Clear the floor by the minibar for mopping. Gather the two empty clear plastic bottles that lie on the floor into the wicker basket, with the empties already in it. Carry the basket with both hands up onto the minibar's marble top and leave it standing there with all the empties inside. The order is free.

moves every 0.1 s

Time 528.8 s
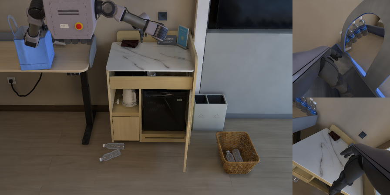C533 R488735823500600500502500600096t515488623i526605624m505606625r484606622l460602603e517682721 L279738870500600500498500400096t515512623i526395624m505394625r484394622l460398603e292716771

hold
Rt500503501i500497501m500496500r500496500l501497501 L499496498t500497501i500503501m500504500r500504500l501503501
Rt500507501i499493501m500493500r501493500l501495503 L497489495t500493501i499507501m500507500r501507500l501505503
Rt500510501i499490501m500490500r501490500l501493503 L496478489t500490501i499510501m500510500r501510500l501507503
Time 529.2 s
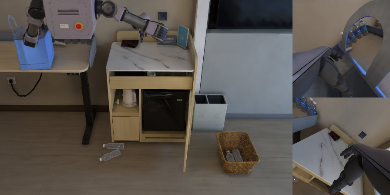C533 R488735823500600500502500600092t515493624i525599626m505601625r484601622l461598605e517682721 L278735869500600500498500400092t515507624i525401626m505399625r484399622l461402605e290715770

R499501499t500506500i500495500m500495500r500495500l501494503 L496467483t500494500i500505500m500505500r500505500l501506503
R498504498500499501500t500504500i500497500m500495500r500496500l500499501 L496463475498499501500t500496500i500503500m500505500r500505500l500501501
R496509497500498501500t500506501i500497500m500498500r500498500l500500501 L497465467496499502500t500494501i500503500m500502500l500500501
R493516494501497502500t500517501i499491501m500495500l500499501 L500471459494499503500t500483501i499509501m500505500r500502500l500501501
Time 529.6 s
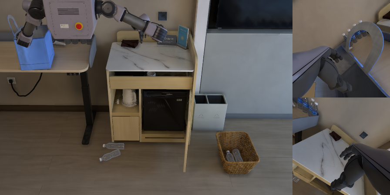C533 R487737822499600500500500600078t515501625i525594626m505595625r485595622l462594607e516684720 L277720857497600497499497400078t515499625i525406626m505405625r485405622l462406607e281712765

R489522491502496503500t500501500i500501500m500499500 L502478453492499505500t500499500i500499500m500501500
R487526489502495503500t500495499i500502499 L508484450491500506500t500505499i500498499
R485528489502495503500 L514489450491501506500
R483530488502494504500 L521493452492503505500
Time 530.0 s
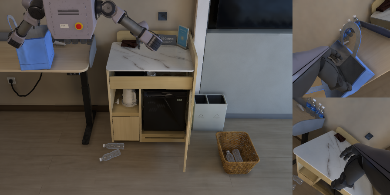C533 R481748818494600503493497600079t515500624i525594625m505594625r485595622l463592608e508696714 L280714836488598487500487401079t515500624i525406625m505406625r485406622l463408608e271709754

R482532487502494504500 L528498456493505502500
R481532487503494503500 L536505463495507498500
R478533486503495503500 L541510470497509495500
R478532486503495503500 L546516478500510491500
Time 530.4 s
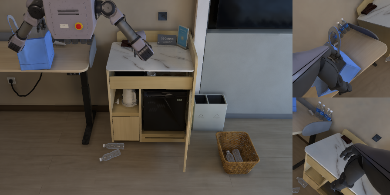C533 R472762812489599506485492599080t515500624i525594625m505594625r485595622l463592608e494709706 L296716822490598483488482402079t515500624i525406625m505406625r485406622l463408608e273713747

R480531487503495503500 L547519487502510488500
R478531486502495503500 L548523493504509486500
R479530486502496502500 L547525498505507484500
R477530486503496502500 L544530499506505484500
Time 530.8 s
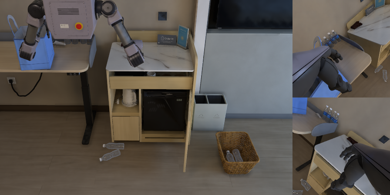C533 R463775807485598509478488597080t515500624i525594625m505594625r485595622l463592608e479718700 L316726819508599490474492404079t515500624i525406625m505406625r485406622l463408608e291726740

R476531486503497502500 L538534499506503485500
R476530486502497502500 L533540498506501487500
R476529485502497502500 L526546496505500489500
R476528486503497501500 L518550492503498492500
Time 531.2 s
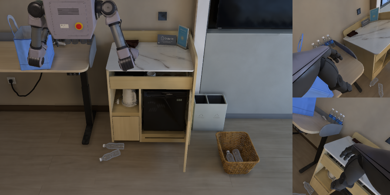C533 R454786802482598511475484595080t515500624i525594625m505594625r485595622l463592608e464723695 L329741819524597496472503404080t515500624i525406625m505406625r485406622l463408608e309732725

R477526487502497501500 L511552488502497494500
R478524488502497501500 L505553485501496496500
R479522488502498500500 L501553482501497498500
R479521489502498500500 L499552481500497499500
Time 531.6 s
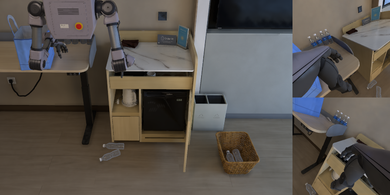C533 R443798796481597514471481594080t515500624i525594625m505594625r485595622l463592608e453725693 L332766812530595499477506403080t515500624i525406625m505406625r485406622l463408608e315731710

R479521489501498500500 L497552480500497499500
R479521489501498500500 L497552480500497499500
R478521489501498500500 L495552479500497500500
R478521488502498500500 L496551481501496500500
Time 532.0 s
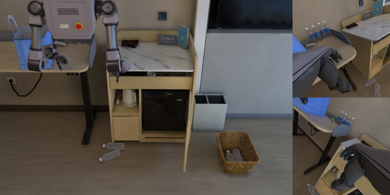C533 R434806792481597516468479592080t515500624i525594625m505594625r485595622l463592608e444726693 L330787804531595500481506402080t515500624i525406625m505406625r485406622l463408608e316728702

R477522488 L498553483501495499500
R474523487501499499500 L500552487502494499500
R472523487501498499500 L502553491503493499500
R471523486501498499500 L506552495504492499500
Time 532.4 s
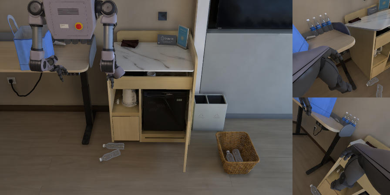C533 R423816786482597517466477591080t515500624i525594625m505594625r485595622l463592608e435726693 L331810799533594506490510401080t515500624i525406625m505406625r485406622l463408608e320728701

R472522486501498499500 L510548498504492499500
R477517489501499499500 L510537501503493500500
R483512491501499499500 L508527501502494500500
R490507495 L505515501
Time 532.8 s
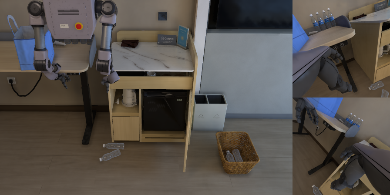C533 R414823782483597519464476590080t515500624i525594625m505594625r485595622l463592608e428726694 L335824799533593513500514401080t515500624i525406625m505406625r485406622l463408608e325730707

hold
L500501500500499501500
hold
L501500500500500500500
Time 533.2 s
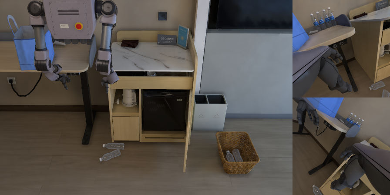C533 R414823781483597518464477590080t515500624i525594625m505594625r485595622l463592608e427726694 L335825799532594513501514401080t515500624i525406625m505406625r485406622l463408608e326731708

hold
hold
hold
B503497506
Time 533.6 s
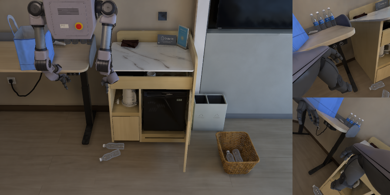C533 R414823781483597518464477590080t515500624i525594625m505594625r485595622l463592608e427726694 L335825799533594513500514401080t515500624i525406625m505406625r485406622l463408608e325731708

B509491521
B517484539
B523478552
B524478553
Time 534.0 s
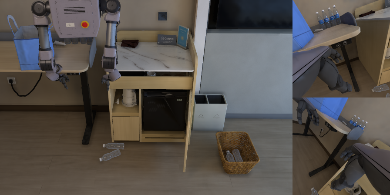C533 R414823792481597516453476585080t515500624i525594625m505594625r485595622l463592608e435726705 L333825801531594517512514402080t515500624i525406625m505406625r485406622l463408608e333731709

L500500500 B520481545
R499500499 L499500499 B512489526
hold
hold
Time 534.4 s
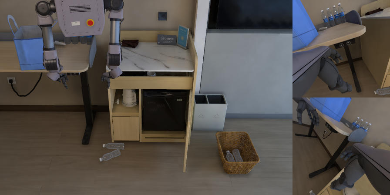C533 R413823799480597515448477582080t515500624i525594625m505594625r485595622l463592608e442726715 L332825802530594519519514403080t515500624i525406625m505406625r485406622l463408608e339731710

hold
hold
hold
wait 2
R500502500 L500502500
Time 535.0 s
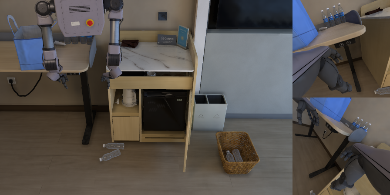C533 R413823798480597515448477582080t515500624i525594625m505594625r485595622l463592608e442726715 L332825801530594519518514403080t515500624i525406625m505406625r485406622l463408608e339731710

R500505500e500505500 L500505500e500505500
R500508500e500509499 L500508500e500509499
R500511500e500512499 L500511500e500513499
R500514500e500514499 L500514500e500515500
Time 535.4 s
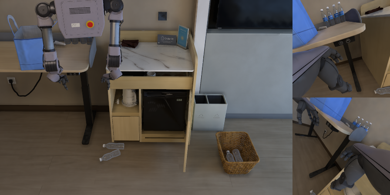C533 R413826798480597515448477582080t515500624i525594625m505594625r485595622l463592608e442729715 L332828801530594519518514403080t515500624i525406625m505406625r485406622l463408608e339734710

R500518500e500518500 L500518500e500518500
R500521500e500521500 L500521500e500521500
R500524500e500522501 L500523500e499522501
R500526500e501523503 L500526500e498522503
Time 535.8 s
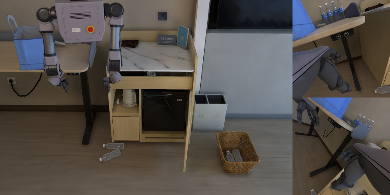C533 R413835798480597515448477582080t515500624i525594625m505594625r485595622l463592608e442737715 L332837801530594519518514403080t515500624i525406625m505406625r485406622l463408608e339742710

R500525500e501522502 L500525500e499522503
R500522500e501521501 L500523500e499521501
R500521499e500521500 L500521500e500521500
R500520500e500520500 L500520500e500520500
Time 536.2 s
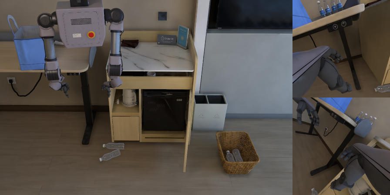C533 R413845798480597515448476582080t515500624i525594625m505594625r485595622l463592608e442747716 L332847801530594519518514403080t515500624i525406625m505406625r485406622l463408608e339751711

R500521500e500520500 L500521500e500520500
R500520500e500521499 L500520500e500521499
R500520500e500521499 L500520500e500521499
R500522500e500521500 L500522499e500521500
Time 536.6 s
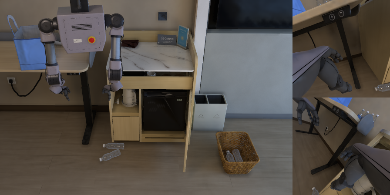C533 R413854798480597515448476582080t515500624i525594625m505594625r485595622l463592608e442755716 L332856801530594519518514403080t515500624i525406625m505406625r485406622l463408608e339760711

R500521500e500521500 L500521500e500521500
R500520500e500521499 L500520501e500521499
R500521500e500521500 L500521500e500521500
R500522500e500522500 L500522499e500522500
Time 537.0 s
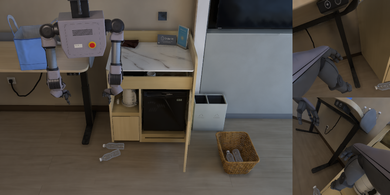C533 R413863798480597515448477582080t515500624i525594625m505594625r485595622l463592608e442764716 L332865801530594519518514403080t515500624i525406625m505406625r485406622l463408608e339769711

R500521500e500522499 L500521500e500522499
R500522500e500522500 L500522500e500522500
R500522499e500522500 L500522500e500522500
R500522500e500522501 L500522500e499522501
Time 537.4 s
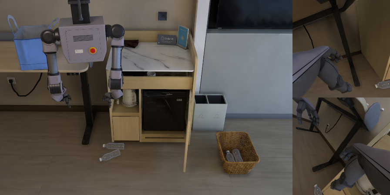C533 R413872798480597515448476582080t515500624i525594625m505594625r485595622l463592608e442774716 L332874801530594519518514403080t515500624i525406625m505406625r485406622l463408608e339778711

R500522500e500521500 L500521500e500521500
R500521500e500521500 L500521500e500521500
R500520500e500521499 L500521500e500521500
R500520500e500521499 L500520500e500521500
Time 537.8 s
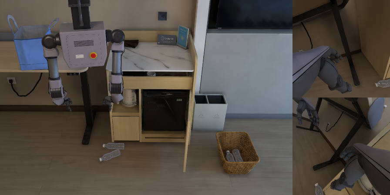C533 R413881798480597515448476582080t515500624i525594625m505594625r485595622l463592608e442782716 L332883801530594519518514403080t515500624i525406625m505406625r485406622l463408608e339787711

R500522500e500522501 L500522500e500522500
R500521500e500521500 L500521500e500521500
R500520500e500521500 L500520500e500521500
R500521500e500521500 L500521500e500521500
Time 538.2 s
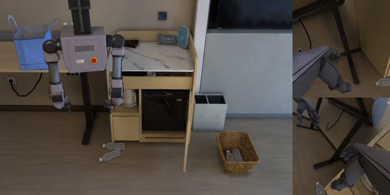C533 R413890798480597515448476582080t515500624i525594625m505594625r485595622l463592608e442791716 L332892801530594519518514403080t515500624i525406625m505406625r485406622l463408608e339796711

R500520500e500521500 L500520500e500521500
R500521500e500521500 L500521500e500521500
R500521500e500521500 L500521500e500521500
R500521500e500522500 L500521500e500522500
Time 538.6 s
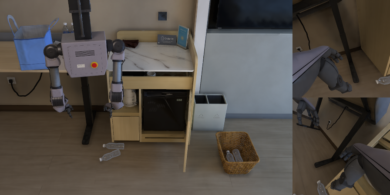C533 R413899798480597515448477582080t515500624i525594625m505594625r485595622l463592608e442800716 L332901801530594519518514403080t515500624i525406625m505406625r485406622l463408608e339805711

R500521500e500521500 L500521500e500521500
R500521500e500521500 L500521500e500521500
R500521500e500521500 L500521500e500521500
R500521500e500521500 L500521500e500521500
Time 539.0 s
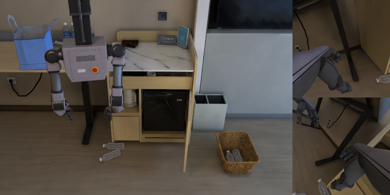C533 R413907798480597515448476582080t515500624i525594625m505594625r485595622l463592608e442809716 L332908801530594519518514403080t515500624i525406625m505406625r485406622l463408608e339814711

R500522500e500521500 L500522500e500521500
R500521500e500521500 L500521500e500521500
R500521500e500521500 L500520500e500521500
R500519500e500520499 L500518500e500520499
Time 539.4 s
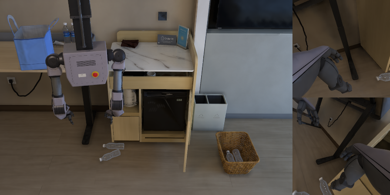C533 R413917798480597515448476582080t515500624i525594625m505594625r485595622l463592608e442818716 L332919801530594519518514403080t515500624i525406625m505406625r485406622l463408608e339823711

R500516500e499519497 L500516500e501520497
R500513500e499517496 L500514500e502518496
R500509500e499512497 L500510500e501513498
R500506500e500507499 L500506500e500507500
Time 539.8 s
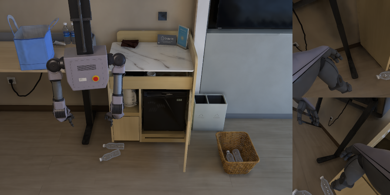C533 R413922798480597515448477582080t515500624i525594625m505594625r485595622l463592608e442825715 L332924801530594519518514403080t515500624i525406625m505406625r485406622l463408608e339830710

hold
hold
R500501500 L500501500
hold
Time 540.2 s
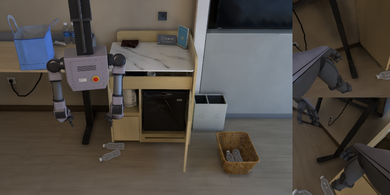C533 R413923798480597515448477582080t515500624i525594625m505594625r485595622l463592608e442826715 L332925801530594519518514403080t515500624i525406625m505406625r485406622l463408608e339831710

hold
hold
R500502500 L500502500
R500506500e500505500 L500506500e500505500
R500510500e500510500 L500510500e500511499
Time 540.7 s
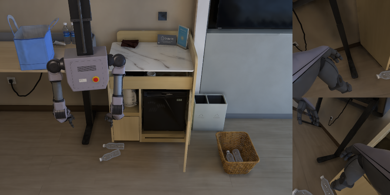C533 R413925798480597515448477582080t515500624i525594625m505594625r485595622l463592608e442826715 L332927801530594519518514403080t515500624i525406625m505406625r485406622l463408608e339831710

R500513500e500515499 L500513500e500515499
R500517500e500517499 L500517500e500518499
R500522500e500521500 L500522500e500521500
R500525500e501523502 L500525500e499523502
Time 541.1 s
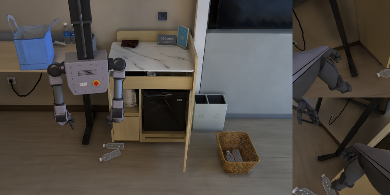C533 R413933798480597515448477582080t515500624i525594625m505594625r485595622l463592608e442834715 L332935801530594519518514403080t515500624i525406625m505406625r485406622l463408608e339839710

R500527500e502523504 L500527500e498522504
R500525500e501522503 L500525500e499522503
R500522500e500521500 L500522500e500521501
R500521499e500521499 L500520500e500521499
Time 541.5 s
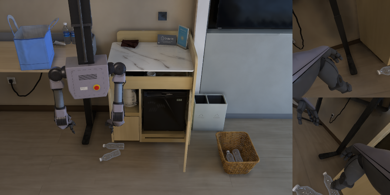C533 R413943798480597515448476582080t515500624i525594625m505594625r485595622l463592608e442843716 L332945801530594519518514403080t515500624i525406625m505406625r485406622l463408608e339848711

R500521499e500521500 L500521499e500521500
R500520500e500521499 L500520500e500521500
R500521500e500521500 L500521500e500521500
R500523500e500522501 L500523500e500522501
